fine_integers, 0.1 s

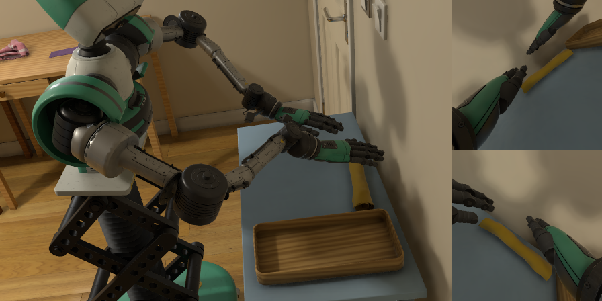R 606 -3 817, 22 14 -97, 96 15 24, 30, tips 55 104 74, 27 144 97, 4 154 102, -18 145 97, -40 123 85. L 531 149 805, 33 -22 -92, -87 29 -39, 30, tips 56 -104 74, 27 -143 97, 5 -153 102, -17 -145 98, -40 -123 85. Base. Camera 474 -1119 1673, -12 82 -55, 99 4 -16
60615,-338,81697,19596,23244,3841,2960,5546,10398,7447,2654,14364,9678,417,15351,10221,-1776,14459,9739,-4016,12278,8524,53105,14864,80537,-16924,24011,-5734,2976,5595,-10350,7406,2673,-14316,9710,456,-15335,10151,-1746,-14520,9763,-4011,-12266,8532,0,0,0

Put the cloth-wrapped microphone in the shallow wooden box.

60477,1032,84025,20695,22372,2255,2951,5492,10370,7517,2656,14410,9700,419,15353,10219,-1775,14471,9726,-4015,12269,8534,49842,18511,82584,-16645,24035,-5178,2989,5534,-10387,7479,2717,-14328,9700,453,-15328,10158,-1814,-14447,9810,-4017,-12261,8538,5,-1,3
